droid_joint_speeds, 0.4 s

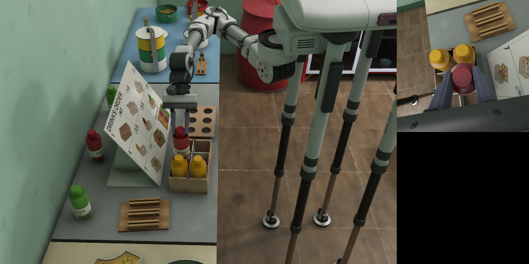R joints 66 94 -83 137 -74 57 -14, 579 143 198, 7 57 -82, 99 -12 0, 31. Torso joints 634. Base. Camera 563 1164 1065, -3 -76 -65, -100 7 -3

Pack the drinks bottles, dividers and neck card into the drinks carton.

[-0.01, -0.10, -0.32, 0.02, -0.30, -0.14, -0.01, 0.80, 0.000, 0.000, 0.000, 0.000]
